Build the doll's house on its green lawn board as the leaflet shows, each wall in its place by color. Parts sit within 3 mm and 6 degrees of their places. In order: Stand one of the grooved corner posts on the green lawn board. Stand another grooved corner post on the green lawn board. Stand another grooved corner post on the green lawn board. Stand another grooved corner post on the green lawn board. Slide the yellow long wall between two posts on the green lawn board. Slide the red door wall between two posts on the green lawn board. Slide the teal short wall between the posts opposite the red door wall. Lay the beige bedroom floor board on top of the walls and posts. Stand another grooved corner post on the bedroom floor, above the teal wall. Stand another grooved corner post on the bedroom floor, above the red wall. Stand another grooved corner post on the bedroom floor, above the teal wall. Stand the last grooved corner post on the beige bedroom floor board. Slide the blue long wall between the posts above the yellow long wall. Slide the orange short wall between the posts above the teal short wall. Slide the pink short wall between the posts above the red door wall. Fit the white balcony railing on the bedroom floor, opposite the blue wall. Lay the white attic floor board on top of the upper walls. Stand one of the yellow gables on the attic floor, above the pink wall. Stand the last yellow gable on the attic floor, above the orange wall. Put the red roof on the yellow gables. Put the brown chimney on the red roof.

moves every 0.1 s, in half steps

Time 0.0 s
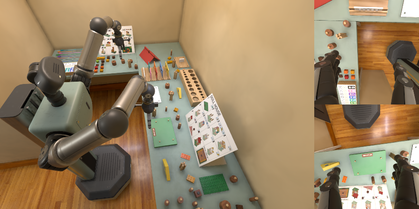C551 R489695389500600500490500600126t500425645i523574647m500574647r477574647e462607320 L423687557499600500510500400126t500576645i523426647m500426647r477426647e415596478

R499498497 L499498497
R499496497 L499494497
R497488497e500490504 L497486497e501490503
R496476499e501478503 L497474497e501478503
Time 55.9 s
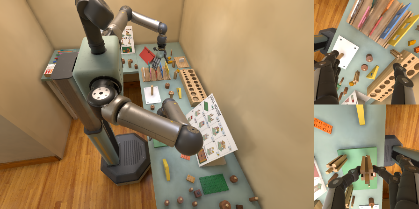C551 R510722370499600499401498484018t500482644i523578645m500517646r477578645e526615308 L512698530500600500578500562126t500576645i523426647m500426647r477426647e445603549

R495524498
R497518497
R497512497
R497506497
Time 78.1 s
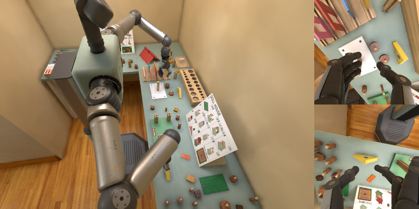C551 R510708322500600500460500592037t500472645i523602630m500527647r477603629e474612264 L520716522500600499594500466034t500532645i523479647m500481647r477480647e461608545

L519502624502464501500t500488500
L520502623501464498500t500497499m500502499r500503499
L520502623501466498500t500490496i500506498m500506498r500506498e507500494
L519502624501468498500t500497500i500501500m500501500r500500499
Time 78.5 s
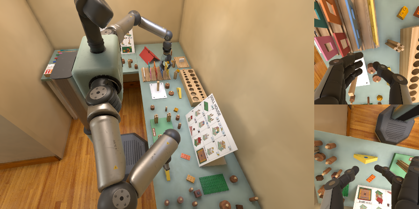C551 R510708322500600500460500592037t500472645i523602630m500527647r477603629e474612264 L524717546500600499599500489023t500524644i523483646m500483646r477483646e459609546

L522500614503472499500t500498500i500501500r500501500
L517502606502474501500t500492498i500503499m500503499r500503499
L516504592500478500500t500499501i500498501m500498501r500498501
L511508579501482498500t500498500i500499500m500501500r500499500
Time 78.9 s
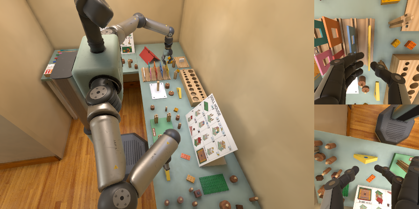C551 R510708322500600500460500592037t500472645i523602630m500527647r477603629e474611264 L528718571500600499599500510017t500519644i523484646m500484646r477484646e467611542

L509512563503488499500t500502502i500497501m500497501r500497501
L506516546503492499500
L504518526502494501500i500499500
L501516513
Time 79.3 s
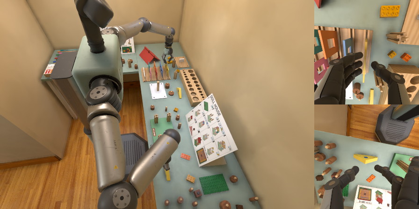C551 R510708322500600500460500592037t500472645i523602630m500527647r477603629e473611264 L530722580500600500599501516020t500520645i523482647m500482647r477483646e476617538

hold
hold
L496498498501500498500
hold
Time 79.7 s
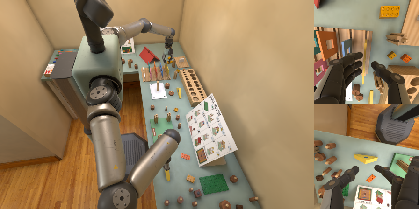C551 R510708322500600500460500592037t500472645i523602630m500527647r477603629e473611264 L529723580500600500599500516021t500520645i523482647m500482647r477483646e477618537

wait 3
L499498497
hold
L497498497
hold
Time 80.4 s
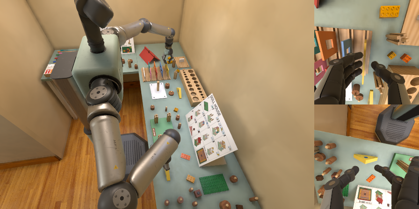C551 R510708322500600500460500592037t500472645i523602630m500527647r477603629e473611264 L530723580500600500599500516021t500520645i523482647m500482647r477483646e476618537

hold
Re500510500 L492516499
L486534498
L487538499
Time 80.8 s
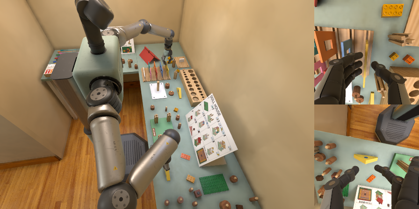C551 R510708322500600500460500592037t500472645i523602630m500527647r477603629e473613264 L528727580500600500599500516021t500520645i523482647m500482647r477482646e475621538

L496532498
L499526497
L499514497
L496506498500498500500
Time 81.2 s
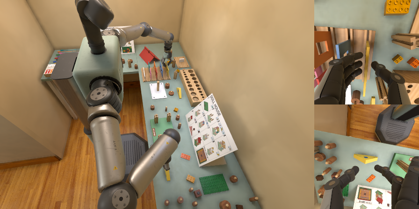C551 R510708322500600500460500592037t500472645i523602630m500527647r477603629e473613264 L528733580500600500599500516021t500520645i523482647m500482647r477482646e477625536

L496500498
hold
hold
L499498502t500497499i500502500m500502500r500501500
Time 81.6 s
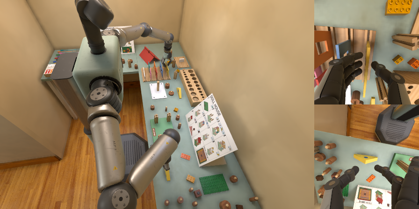C551 R510708322500600500460500592037t500472645i523602630m500527647r477603629e473613264 L528733580500600500599500517021t500520645i523482647m500482647r477482646e477625536

L498498505t500494499i500505500m500505500r500505500
hold
L497498501t500495500i500505500m500505500r500505500
Lt500496500i500505500m500505500r500505500
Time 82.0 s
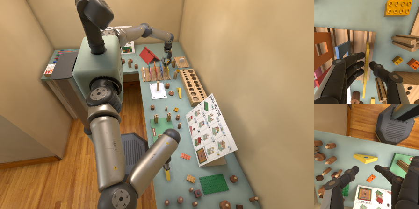C551 R510708322500600500460500592037t500472645i523602630m500527647r477603629e473613264 L528733581500600500599500517010t500515645i523488647m500487647r477488647e478626535

Lt500496500i500505500m500505500r500505500
Lt500495500i500505500m500505500r500505500
Li500505500m500505500r500505500
Lt500499500i500501500m500501500r500501500
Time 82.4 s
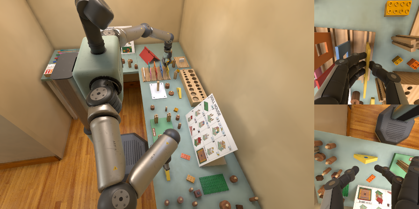C551 R510708322500600500460500592037t500472645i523602630m500527647r477603629e473613264 L528733581500600500599500517003t500512646i523492647m500492647r477492647e478626535

Lt500490495i500505497m500505497r500505497
L496498498t500480489i500510495m500510495r500510495
L496492498t500474484i500514493m500514493r500514493
L497466497t500475486m500513494
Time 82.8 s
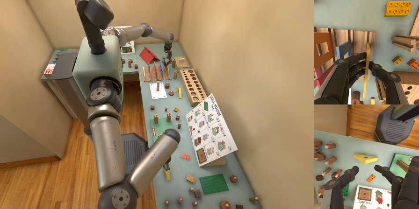C551 R510708322500600500460500592037t500472645i523602630m500527647r477603629e473613264 L528733581500600500599500517000t500510644i523492646m500492646r477492646e478625535

L498442486
L498440451
L497452413m500514494
L497466392
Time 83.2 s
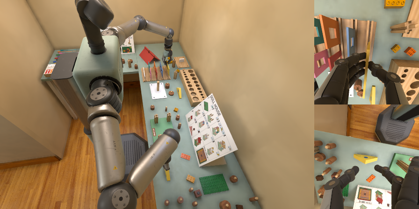C551 R510708322500600500460500592037t500472645i523602630m500527647r477603629e473613264 L528722571500600500599500517000t500510644i523492646m500492646r477492646e468615542

L499476384499502502500
L498480381
L500480380499500502500
L499480384e508488497
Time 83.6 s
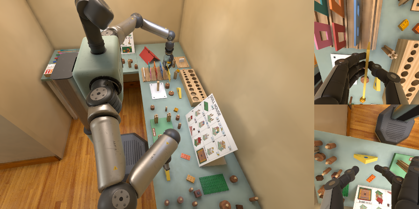C551 R510708322500600500460500592037t500472645i523602630m500527647r477603629e473613264 L528717546499600501599501516000t500510644i523492646m500492646r477492646e463613544

L497480383e517488492
Re502500501 L497480383497500503500e527492488
L497482383
L498480385
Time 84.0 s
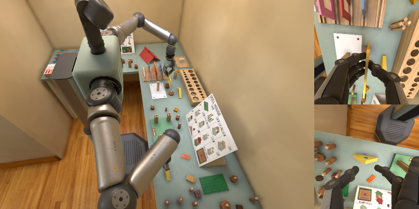C551 R510708322500600500460500592037t500472645i523602630m500527647r477603629e473613264 L528714520498600500599502517000t500510644i523492646m500492646r477492646e468611542

L499478384499500502500
L496482385
Re504502502 L498482385499502502500e560492463
L498480385e567474453
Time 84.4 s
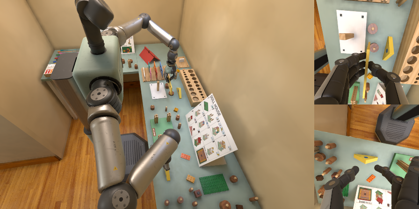C551 R510708322500600500460500592037t500472645i523602630m500527647r477603629e473613264 L529709491497600500599503516000t500510644i523492646m500492646r477492646e478610536

L498480385498500504500e569474447
L499480384e571468437
L497482383e571470429
L498478385499500502500e565478426
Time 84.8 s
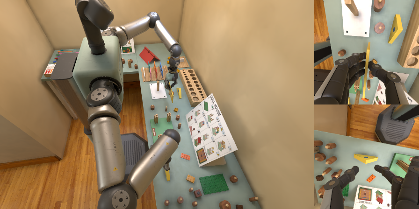C551 R510708322500600500460500592037t500472645i523602630m500527647r477603629e473613264 L529705466495600500599505516000t500510644i523492646m500492646r477492646e494603523

L496480385e562488424
L498480385e558476412
L497482387499500502500e553476410
L500482386e547488409
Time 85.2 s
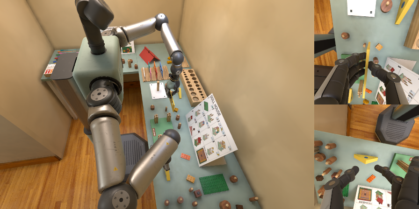C551 R510708321500600500460500592037t500472645i523602630m500527647r477603629e473613264 L529701443494600499598506516000t500510644i523492646m500492646r477492646e506598504

L500480386e540494409
L497482392e533496410
L497484398497500501500e524478406
L498488411e516478413
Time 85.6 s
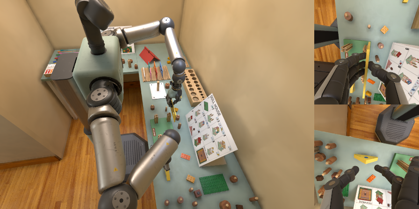C551 R510708321500600500460500592037t500472645i523602630m500527647r477603629e473613264 L530698417493600499598507516000t500510644i523492646m500492646r477492646e514596484

L499492423
L497500437500502500500
L498506455
L499512473
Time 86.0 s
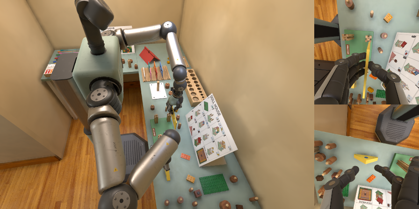C551 R510708321500600500460500592037t500472645i523602630m500527647r477603629e473613264 L530698404493600499599507516000t500510644i523492646m500492646r477492646e516596470

L499514487
L497508497498500499500
hold
hold
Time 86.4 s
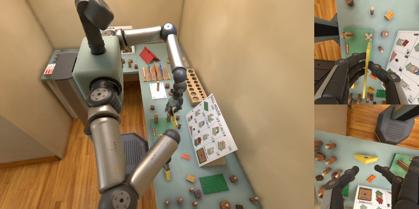C551 R510708322500600500460500591037t500472645i523602630m500527647r477603629e473613264 L530700402493600499599507516000t500510644i523492646m500492646r477492646e516597468

hold
hold
hold
L498500505
hold
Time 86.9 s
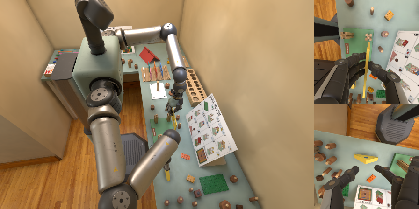C551 R510708321500600500460500592037t500472645i523602630m500527647r477603629e473613264 L530700403493600499599507516000t500510644i523492646m500492646r477492646e516597468

hold
hold
L493510506497498501500
L491522509497496503500
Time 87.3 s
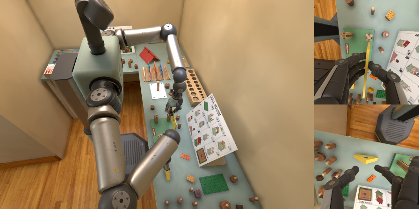C551 R510708321500600500460500591037t500472645i523602630m500527647r477603629e473613264 L529702403492600498598508517000t500510644i523492646m500492646r477492646e516598469

L493526510497496503500
L498520505
L497514503
L497508501
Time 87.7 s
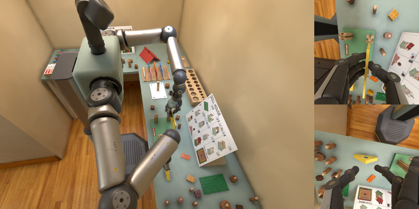C551 R510708322500600500460500591037t500472645i523602630m500527647r477603629e473613264 L529706404491600496598509518000t500510644i523492646m500492646r477492646e517602471

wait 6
Lt500477487m500515493r500514493
hold
hold
L497500501
L496500498501500498500
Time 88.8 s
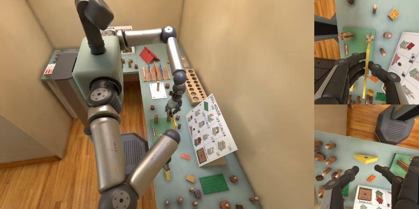C551 R510708321500600500460500592037t500472645i523602630m500527647r477603629e473613264 L529707404491600497598509518000t500510644i523492646m500492646r477492646e517602470

L495502498
L496506498
L497508501
L497508501
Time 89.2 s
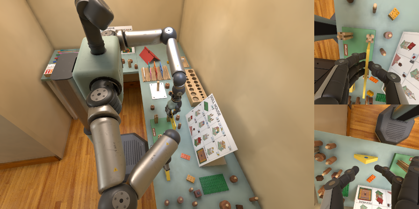C551 R510708321500600500460500592037t500472645i523602630m500527647r477603629e473613264 L529708404492600497598508518000t500510644i523492646m500492646r477492646e517603469

L497508501
L497508501
L497506503
hold
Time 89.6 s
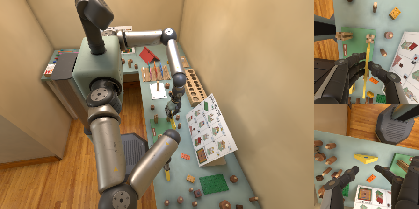C551 R510708321500600500460500592037t500472645i523602630m500527647r477603629e473613264 L529710404492600497598508518000t500510644i523493646m500492646r477492646e517604469

hold
hold
L499514502
L499532502
L497548501
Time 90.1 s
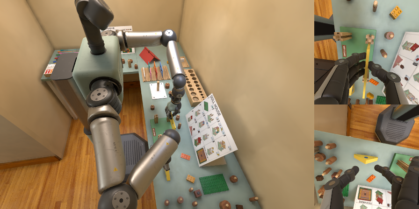C551 R510708321500600500460500592037t500472645i523602630m500527647r477603629e473613264 L529714404492600497598508518000t500510644i523493646m500492646r477492646e517607469

L497554501
L497552501
L497544501
L497534501e499516488
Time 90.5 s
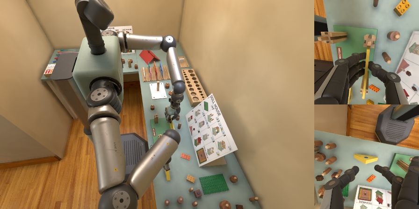C551 R510708321500600500460500592037t500472645i523602630m500527647r477603629e473613264 L529724404492600497598509518000t500510644i523493646m500492646r477492646e517615466

L497524501
L499512502
hold
hold
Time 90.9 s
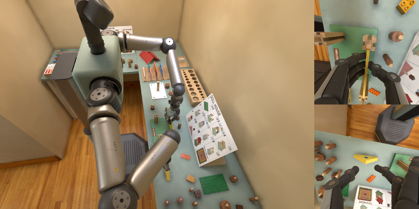C551 R510708321500600500460500592037t500472645i523602630m500527647r477603629e473613264 L529729404492600497598508518000t500510644i523493646m500492646r477492646e517616465

hold
L497500501
L497504501
L497506501
L497506501
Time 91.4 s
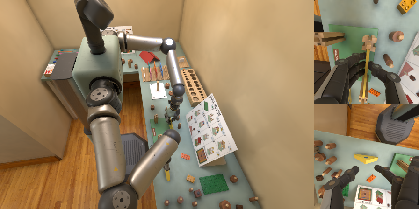C551 R510708321500600500460500591037t500472645i523602630m500527647r477603629e473613264 L529730404492600497598508518000t500510644i523493646m500492646r477492646e517617465

L497506501
L497506501
L497498501
hold
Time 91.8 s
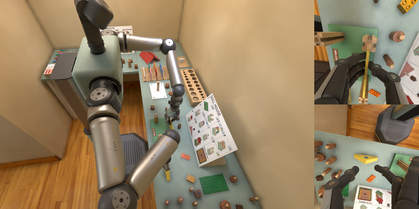C551 R510708321500600500460500592037t500472645i523602630m500527647r477603629e473613264 L529731404492600497598508518000t500510644i523492646m500492646r477492646e517617465

hold
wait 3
Lt500485493i500509496m500510495r500510496
Lt500496498i500502499m500502499r500502499
Lt500501500i500499500m500499500r500499500
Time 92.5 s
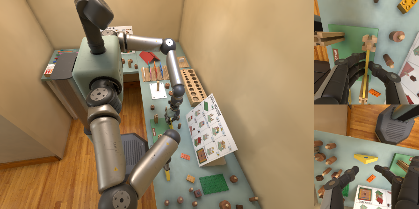C551 R510708321500600500460500592037t500472645i523602630m500527647r477603629e473613264 L529731404492600497598508518003t500511644i523491646m500491647r477491647e517617465

hold
Li500499500m500499500r500499500
Lt500501500
Lt500504500i500497500m500497500r500497500
Lt500509500i500492500m500491500r500492500
Lm500492500
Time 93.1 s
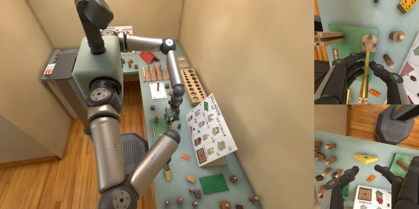C551 R510708321500600500460500592037t500472645i523602630m500527647r477603629e473613264 L529731404492600497598508518014t500517644i523486647m500485647r477486647e517617465

Lt500505500
Lt500501501m500498500
hold
L497490501
